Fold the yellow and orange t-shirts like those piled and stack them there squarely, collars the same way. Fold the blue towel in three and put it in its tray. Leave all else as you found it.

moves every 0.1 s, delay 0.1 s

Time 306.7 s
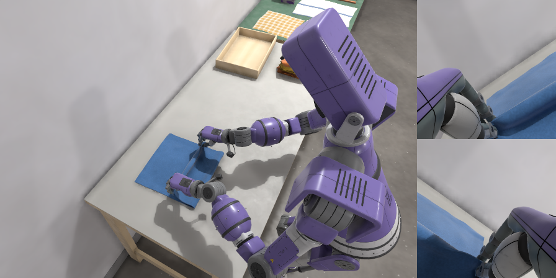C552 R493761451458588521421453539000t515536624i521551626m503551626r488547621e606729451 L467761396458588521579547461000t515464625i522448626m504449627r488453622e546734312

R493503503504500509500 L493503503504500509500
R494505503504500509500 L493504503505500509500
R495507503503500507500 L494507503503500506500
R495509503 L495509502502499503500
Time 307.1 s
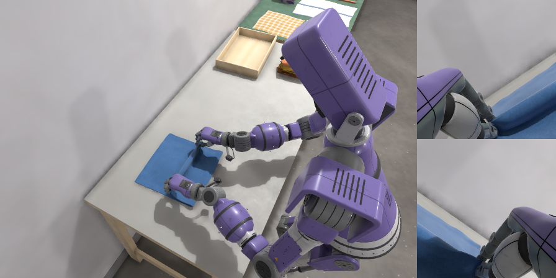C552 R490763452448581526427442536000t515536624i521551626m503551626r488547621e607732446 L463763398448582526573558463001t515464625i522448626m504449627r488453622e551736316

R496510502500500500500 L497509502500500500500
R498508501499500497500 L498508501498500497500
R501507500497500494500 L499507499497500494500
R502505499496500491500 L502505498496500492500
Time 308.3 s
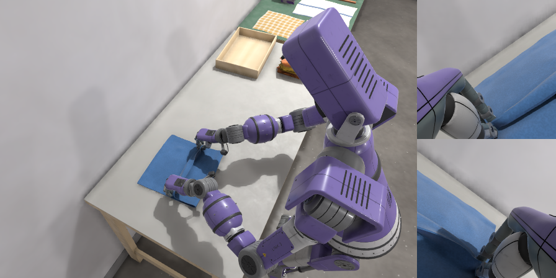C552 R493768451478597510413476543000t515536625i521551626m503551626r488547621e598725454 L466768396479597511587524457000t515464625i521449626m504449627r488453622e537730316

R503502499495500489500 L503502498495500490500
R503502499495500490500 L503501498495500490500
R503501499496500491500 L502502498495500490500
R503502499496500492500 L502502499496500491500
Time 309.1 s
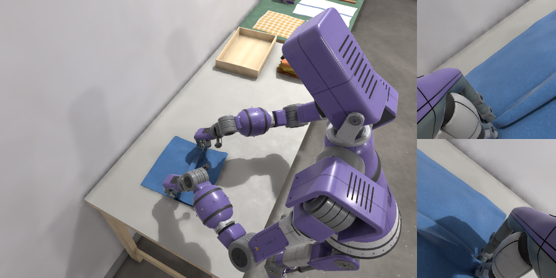C552 R495769450500600500410500544000t515536625i521550626m503550625r488547621e592722455 L469768395499600500589501455000t516465625i521449626m504450626r488453622e531727320

L500502499500499499500
hold
hold
R500500500 L499501500
R500499500 L499500500
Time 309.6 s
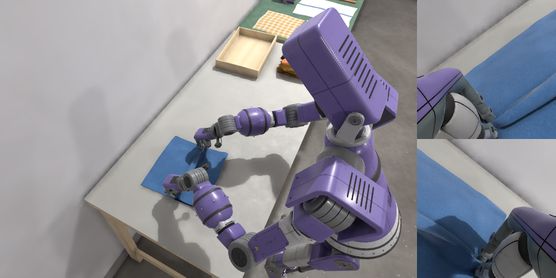C552 R495769450500600500410500544000t515536625i521550626m503550625r488547621e592722456 L469768395500600500590500456000t516465625i521449626m504450626r488453622e531727321

R500497500 L500498499
R501496500 L500496499
R502496500 L501496499
R503497499 L503497499
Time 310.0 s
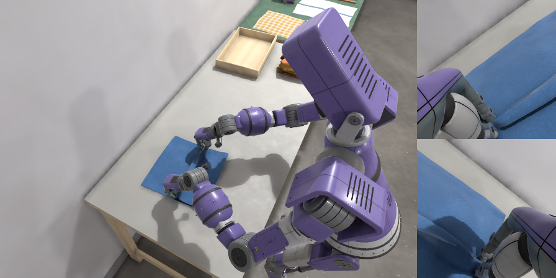C552 R496767449500600500410500544000t515536625i521550626m503550625r488547621e592722456 L469767395500600500590500456000t516465625i521449626m504450626r488453622e531727320

R505498498 L505498497
R507499497e505499504 L506499496
R507500497 L507500496
R507501497 L507501497
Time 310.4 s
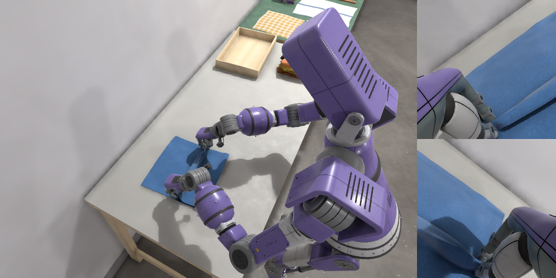C552 R498766448500600500410500544000t515536625i521550626m503550625r488547621e594722457 L471766394500600500590500456000t516465625i521449626m504450626r488453622e532727318

R506501496 L506501497
R505502497 L505502497
R504504499 L503504498
R502505500 L502505500
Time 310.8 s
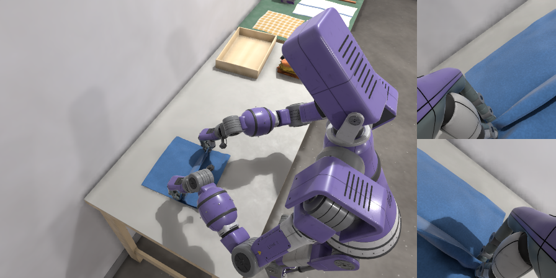C552 R501767447500600500410500544000t515536625i521550626m503550625r488547621e596723457 L474767392500600500590500456000t516465625i521449626m504450626r488453622e534728317

R501505500 L501504500
R500504500 L500503500
L500503500
hold
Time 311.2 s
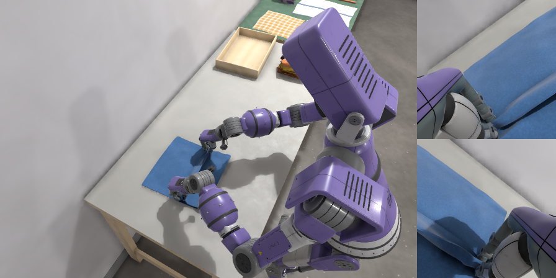C552 R501768447500600500410500544000t515536625i521551626m503550625r488547621e596723457 L474768392500600500590500456000t516465625i521449626m504450626r488453622e534728317

hold
R500503500t506541478i497476488m502489494r500503501 L500503500t505458477i497523488m501513492r499497501
R500504500t502518492i500497498m501505499r499510501 L500504499t502481492i499502498m500496498r499485502
Rt500489499i500522501m500524501r499526501 L500504499t500510499i500481501m500477501r499474502
R501503499t500477500i499527500m501528501r499528500 L500504499t500523500i500472500m500473501r500475500
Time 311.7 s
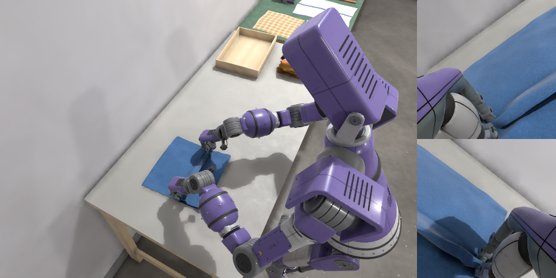C552 R501769447500600500410500544002t515536624i522553626m503554625r487554622e596723456 L474769392500600501590500456003t515464624i521446626m504446625r487444623e534728317

R501502499t500472500i499526498m501525499r501520499 L500503499t499527500i499473499m500477500r501485498
R502501499t500475500i499523497m501512499r501511499 L501502499t499525499i499476497m500484498r501490498
R502501499t500484499i499512498m500503500 L503501499t499518498i500490498m501489498
R503501499t499490499i500501500 L504501499i501500500m501494499
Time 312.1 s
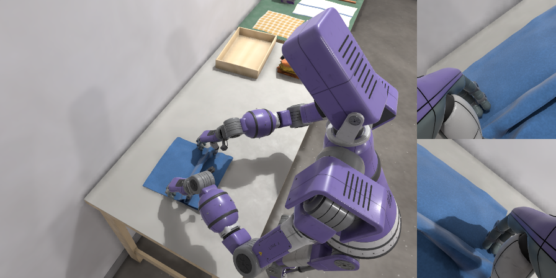C552 R502769447500600500410500544061t515508624i520586624m504582625r487580622e597723456 L475769392500600500590500456061t515491623i520415624m504417625r487421622e535729316

R503500498t499500500i501496501r500499500 L503501499t500501500i500505501m500501500r500500499
R503500498t501523499i500486501m500496499r500497500 L503500499t502476499i500514500m500508500r500503500
R503501499t503541493i500479498m500491498 L503500498t503457493i499521498m500513499
R503501499t505548486i499475495m500487496r500497500 L503501498t504452486i499524495m500514497
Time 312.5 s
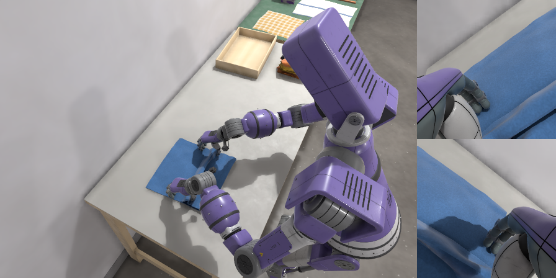C552 R503769446500600500410500544046t515517623i521576625m504578625r487579622e598723456 L476769392500600500590500456046t515483623i521425624m504420624r487422621e536729315

R502500499t503530489i500482495m500487497r500492500 L502501499t503469489i500518495m500514497r500506500
R502500499t500508498i500491498m500490499r500488500 L502500499t501492498i500509498m500511499r500511500
R503500499t499498503i500494500m500496502r500489500 L503500499t500502503i500506500m500505501r500512500
R503500498t499493504i500497501r500492500 L503500498t499508505i500503501m500502502r500510500
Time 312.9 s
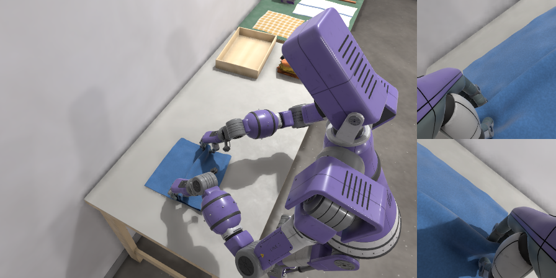C552 R504770446500600500410500544005t517544618i521564623m504565623r487569622e599724457 L477770391500600500590500456003t517454617i521437623m504436622r487430622e536729314

R503500498t499493504m500498501r500494500 L503500498t499508504r500507500
R503500499t499494502m500498500r500495500 L503500499t499507503r500505500
R503500499t499495502i500499500r500496500 L503501499t499506502i500500501m500501501r500504500
R502501499t499496502i500500501 L503501499t499506502i500499501
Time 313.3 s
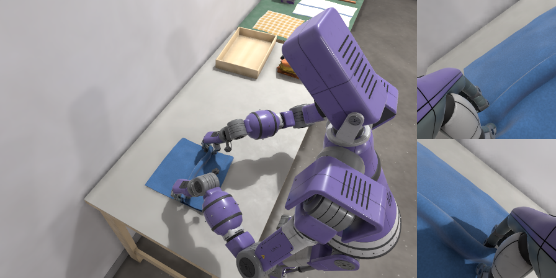C552 R505769445500600500410500544011t516536622i521562624m504563624r487561622e600724457 L478769390500600500590500456009t516462622i521440624m504437624r487439622e537729314

R502501499t499496502i500501501m500500501 L502500499
R502500499r500499500 L502500499r500501500
Rm500499501r500498500 Lt500503501r500501500
Ri500499500 Lt500503501
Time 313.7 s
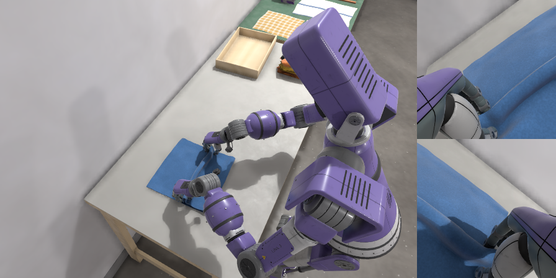C552 R506769445500600500410500544015t515533624i521563625m504563625r487559622e601724457 L479769390500600500590500456013t516465623i521439625m504437625r487442622e538730313

R500501500r500498500 Li500499500
Rm500499500 Lt500503501
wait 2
R500499500t500497500i500501500m500501500r500503500 L500499500t500504501i500498501m500498501r500498500
R500498500t500494501i500504500m500505500r500508500 L500498500t500506501i500496501m500496501r500492500
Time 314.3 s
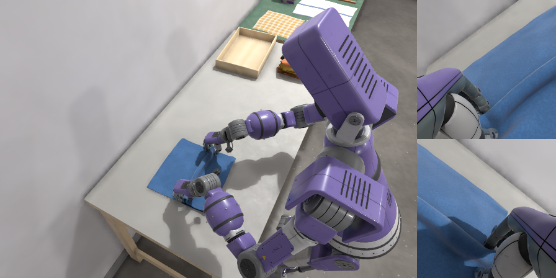C552 R506769445500600500410500544014t515533624i521562625m504562626r487557622e601724457 L479769390500600500590500456015t515467623i521438625m504437625r487442622e537730313

R499497500t500492501i500507500m500507500r500510500 L499497500t500508501i500494500m500494500r500490500
R499495500r500510500 L499496501r500491500e495498499
R498495500t500495500r500506500 L499495501t499505500
R499495501t500498500 L499495500
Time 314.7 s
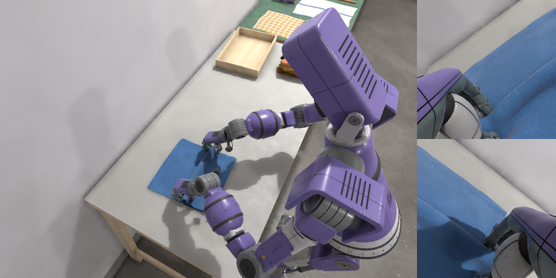C552 R506768445500600500410500544028t515526625i521568625m504568626r487568622e600724457 L479768390500600500590500456028t515474624i521432625m504432625r487432622e536729313

R499496501 L499496500t500501500
R500498501 L499498501
R500499500 L499499501t500499500
Rt500501500
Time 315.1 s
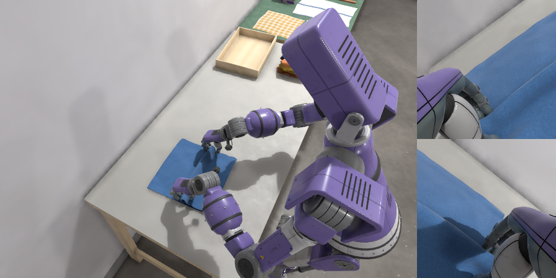C552 R505766445500600500410500544030t515524625i521569625m504569626r487570622e600724457 L478766390500600500590500456030t515476624i521431625m504431625r487431622e536729313

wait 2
R499500500t500506500i500495500m500494500r500494500 L500499500t500495500i500504500m500505500r500506500
R499499500 L499498500
Rt500506500i500495500m500494500r500494500 Li500504500m500505500r500506500
Rt500505500i500495500m500494500r500494500 L500500500t500496500i500504500m500505500r500506500
